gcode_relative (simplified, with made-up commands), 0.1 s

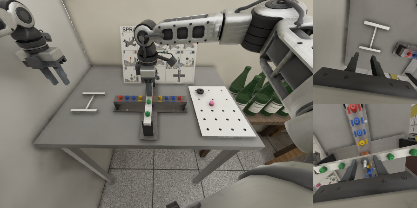R 490 -134 102, 0 0 -100, -94 35 0, 48. L 600 194 148, -1 0 -100, -35 -93 0, 36. Base. Head -20 46. Camera 115 -27 418, 65 -24 -72, -34 -94 0

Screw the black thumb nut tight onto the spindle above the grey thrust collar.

T1 G91 G1 X-0.4 Y-0.9 Z7.9
